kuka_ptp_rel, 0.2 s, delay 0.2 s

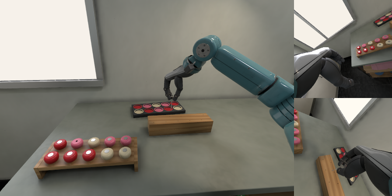R joints 110 70 -66 90 83 -82 13, 582 -426 184, 0 -1 -100, 99 12 0, 6, tips 15 36 124, 23 57 125, 7 57 124. L joints 153 35 -82 111 104 -100 78, 423 115 328, 0 0 -100, -100 0 0, 66, tips 15 -7 124, 21 -87 126, 4 -87 125. Torso joints 170. Base. Head -34 24. Camera 208 -51 415, 76 -50 -41, -55 -83 0

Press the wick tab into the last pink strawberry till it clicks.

R: PTP_REL {A1 0.04, A2 -5.95, A3 -0.27, A4 1.42, A5 -3.13, A6 -1.25, A7 6.88}
R: GRIP(6.1)
